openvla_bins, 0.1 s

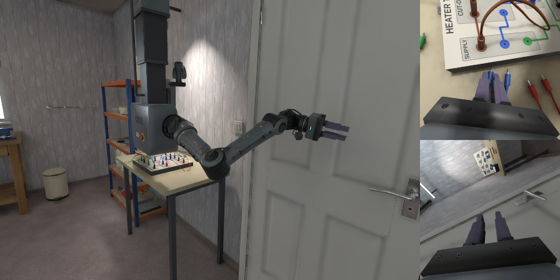R 486 -24 765, 80 28 -53, 1 88 47, 25. L -448 137 1951, 19 89 -41, -94 5 -33, 11. Base. Camera 1355, 2 -98 -20

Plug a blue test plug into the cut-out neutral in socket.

128 128 128 128 128 128 69 127 121 127 128 128 128 1 128 128 128
